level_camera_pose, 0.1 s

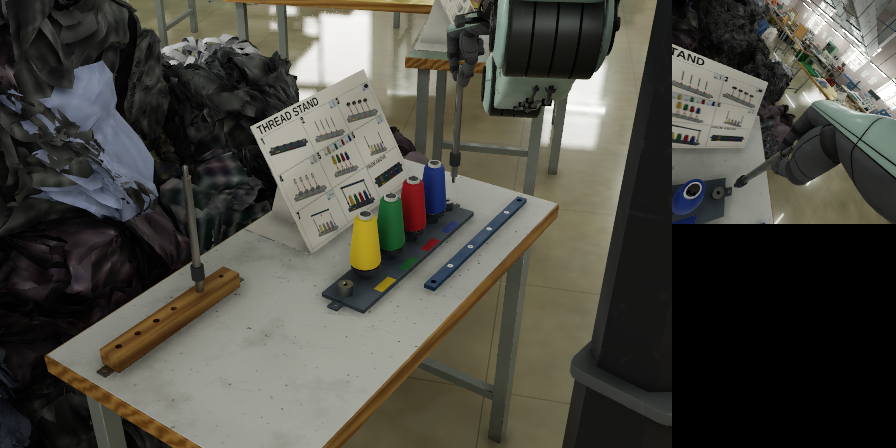R 264 609 1646, -1 100 8, -34 -7 94, 2, tips 21 41 148, 23 70 150, 8 54 76, -14 52 67. Camera 1695, -1 51 86, 100 1 0
R566652661499600508466493594002t500500500i500500500m500500500r500500500

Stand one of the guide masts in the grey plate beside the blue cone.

R565653660499600508466493594000t502513496i502486495
